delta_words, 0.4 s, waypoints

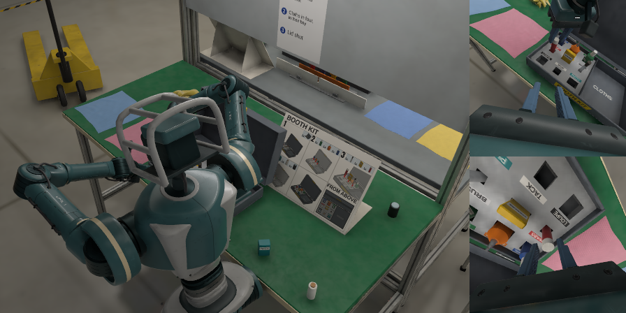R -229 1203 1469, -5 98 21, -98 -1 -21, 36. L -312 1146 1258, 27 67 69, 95 -5 -32, 30. Base. Camera 2094, 1 65 76, 100 -1 0

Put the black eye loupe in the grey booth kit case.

R right 35 up 153 near 12 cw 14 L right 0 B500500500
